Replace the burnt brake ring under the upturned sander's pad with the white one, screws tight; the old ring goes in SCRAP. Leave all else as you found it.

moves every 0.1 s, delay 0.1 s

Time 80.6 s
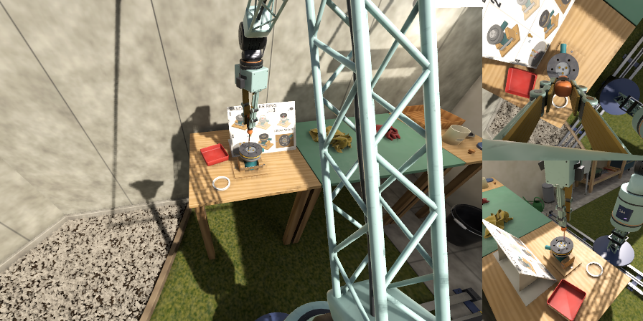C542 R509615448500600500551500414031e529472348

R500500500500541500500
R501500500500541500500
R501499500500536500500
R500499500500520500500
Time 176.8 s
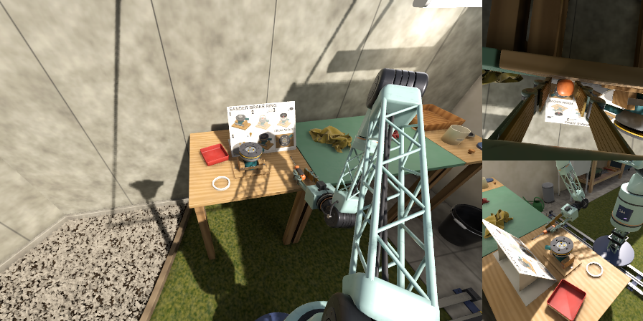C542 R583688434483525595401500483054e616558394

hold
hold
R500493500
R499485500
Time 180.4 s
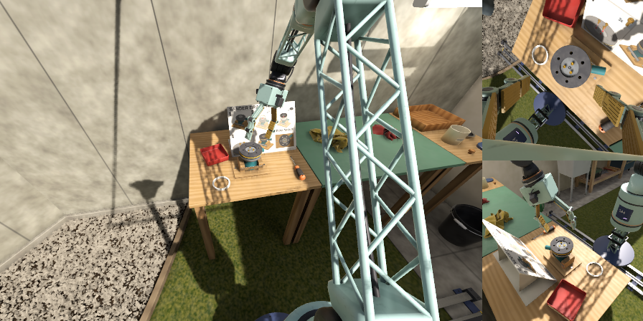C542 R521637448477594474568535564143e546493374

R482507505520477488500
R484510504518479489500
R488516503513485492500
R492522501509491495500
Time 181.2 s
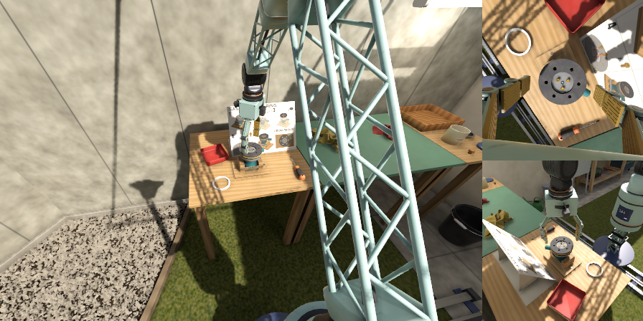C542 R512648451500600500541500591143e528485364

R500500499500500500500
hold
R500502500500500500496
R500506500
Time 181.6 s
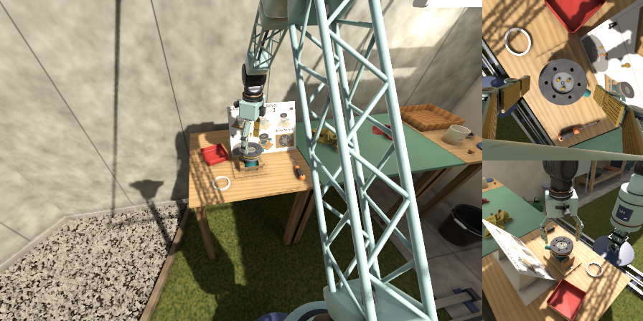C542 R512648451500600500541500591143e528485364

R500512500
R500519500
R501521500
R501517500
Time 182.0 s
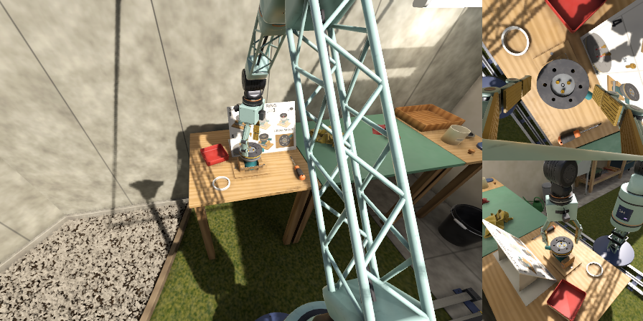C542 R512654451500600500541500591139e528487366

R500509500
R499503500
R500501500
hold
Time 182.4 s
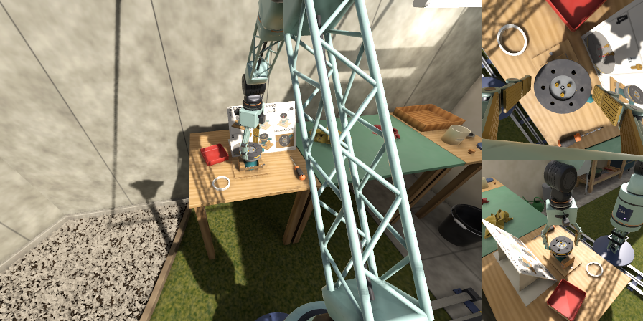C542 R512658451500600500541500591140e527490369

R500500500500500500460
R500500500500500500460
R500500500500500500460
R500500500500500500460
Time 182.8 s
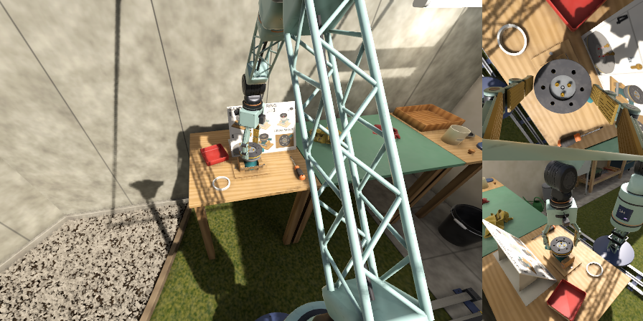C542 R512658451500600500541500591125e527490369

R500500500500500500490
R500500500500500500490
R500500500500500500490
R500499500
R500497500
R500494500
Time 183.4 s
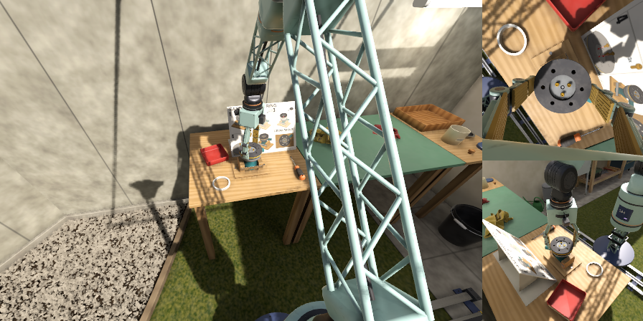C542 R512658451500600500541500591122e527490368

R500493500
R500494500
R500496500
R500497500
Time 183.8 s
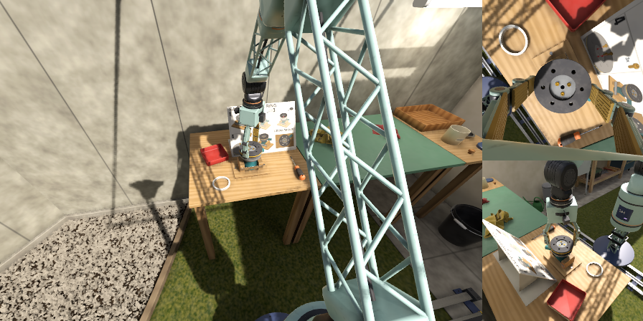C542 R512655451500600500541500591122e528488367

hold
hold
hold
R503495498
R508490495
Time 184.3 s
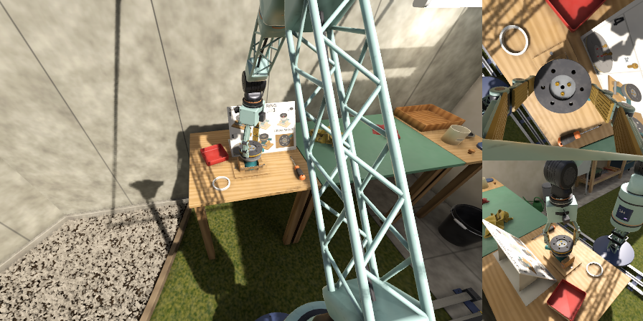C542 R512655451500600500541500591122e528488367

R519485489
R529485483
R539490476
R544495473
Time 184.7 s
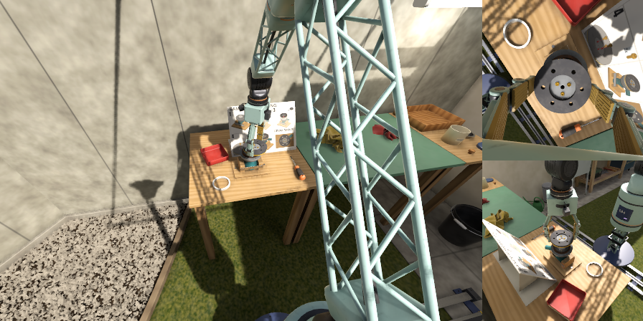C542 R520650446500600501541499591122e532483362

R546499472
R547499471
R546501472
R544506473
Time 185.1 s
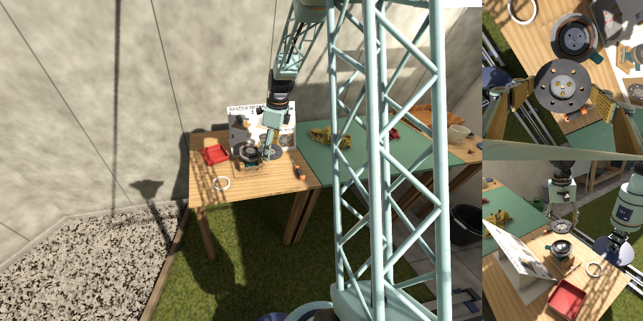C542 R539648435499600501541499591122e544476355

R537517478
R528527483
R516540491
R507548496
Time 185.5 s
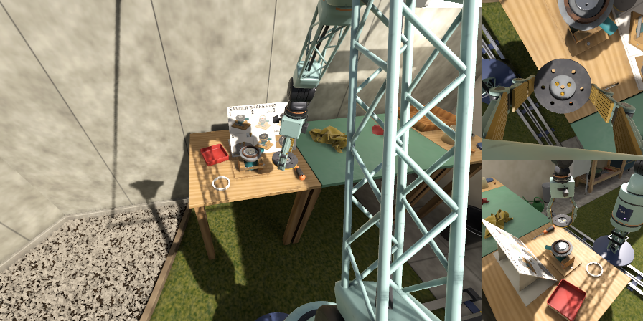C542 R554655425499600501541500591122e553475355

R501553500
R500552500
R499547500
R500539500
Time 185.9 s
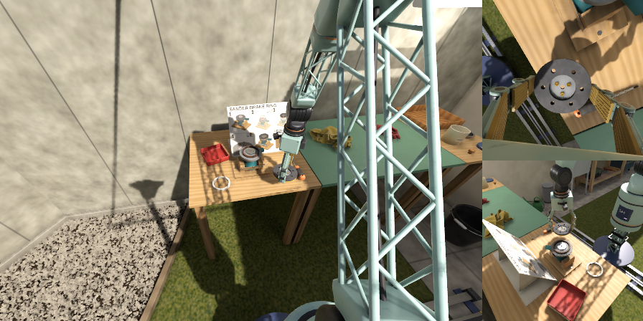C542 R556676424500600499541501591122e554488369

R500526499
R500516500
R499508500
R499505500
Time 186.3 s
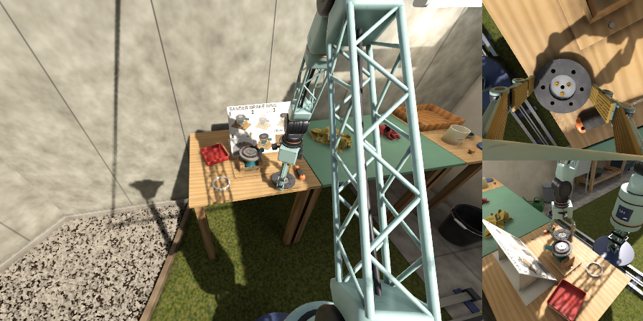C542 R556689424500600500541500591122e554496376

hold
R500502500500500500520
hold
hold
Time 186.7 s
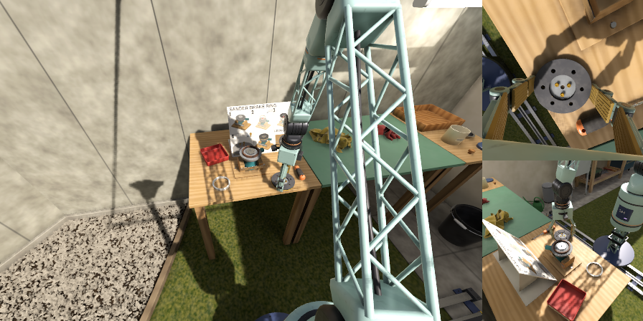C542 R556690424500600500541500591122e554497377

hold
hold
R500499500
hold
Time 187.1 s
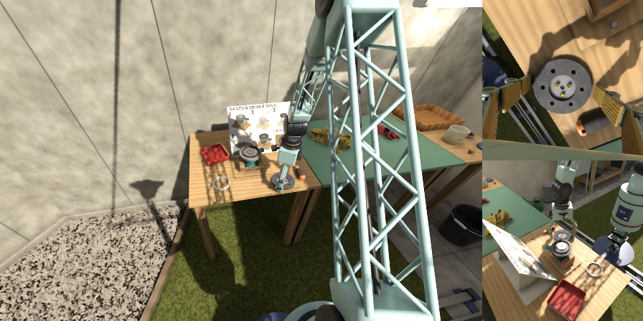C542 R556690424500600500541500591142e554497377

hold
hold
R500492500
R500481500
R500465500
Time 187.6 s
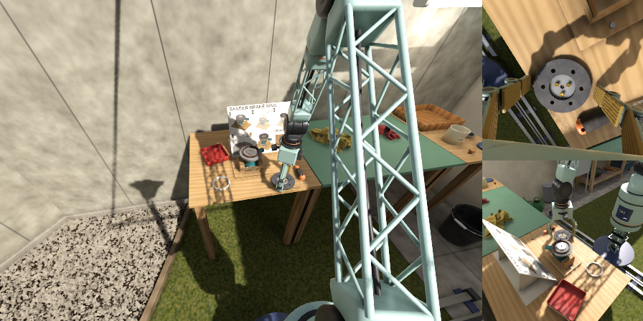C542 R556688424500600500541500591142e554496376

R500454500
R500446500
R500444500499500500470
R496447503
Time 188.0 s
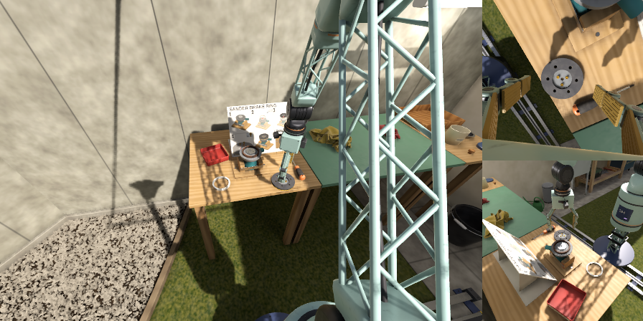C542 R556668424500600501541499591142e553484365

R489452507
R476465514499499500500
R465478521499498500500
R457490527499497500500
